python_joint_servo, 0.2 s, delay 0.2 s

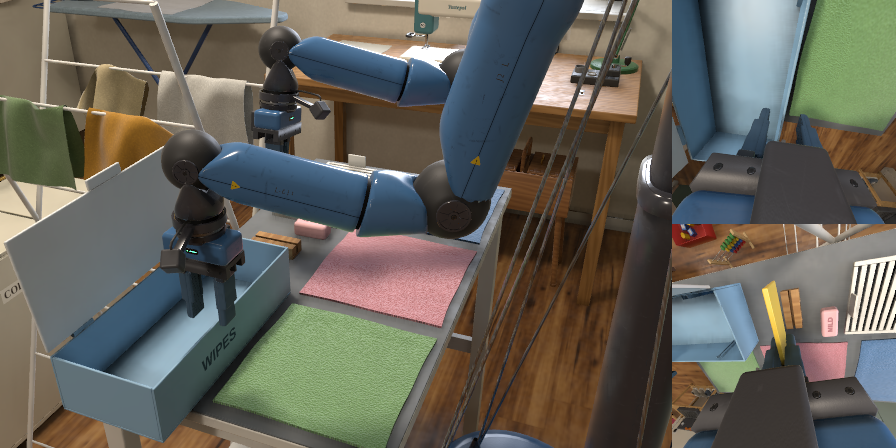R joints -21 21 84 10 -102 22, 534 -6 157, 1 18 -98, 1 -98 -18, 8. L joints 19 8 98 0 -105 -110, 460 347 119, 0 0 -100, -100 1 0, 40. Torso joints 805. Base. Camera -4 1001 679, 34 -81 -48, -92 -38 -1
right.servo_j([-0.358, 0.375, 1.474, 0.168, -1.774, 0.391])
right.gripper.move(0.008)
left.servo_j([0.333, 0.135, 1.702, 0.001, -1.837, -1.915])
left.gripper.move(0.040)
torso.move(0.805)
base.move(0.000, 0.000, 0.000)

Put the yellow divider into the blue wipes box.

right.gripper.move(0.000)
left.servo_j([0.331, 0.120, 1.595, 0.001, -1.717, -1.913])
left.gripper.move(0.024)
